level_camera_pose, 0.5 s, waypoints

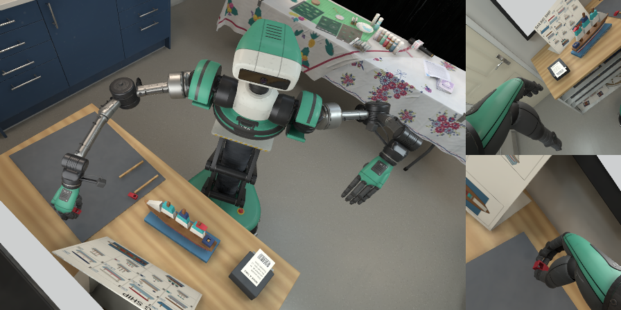R -398 1077 433, -1 100 9, -34 8 -94, 12, tips 15 31 125, 24 59 125, 6 58 126, -10 42 56, -22 42 51. L 557 782 472, 1 100 0, 70 -1 72, 96, tips 15 12 123, 21 -106 124, 4 -106 125, -13 -107 122, -28 -104 102. Base. Camera 1146, 14 81 57, 98 -17 0
R400769358499600509466508406012t500500500i500500500m500500500r500500500l500500500 L639696368501600500570499572096t500500500i500500500m500500500r500500500l500500500 B500500500

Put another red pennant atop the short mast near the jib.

R412763358494597522502523403000t502516495i499493498m499492496 L639696368499600501570500572096 B501500500
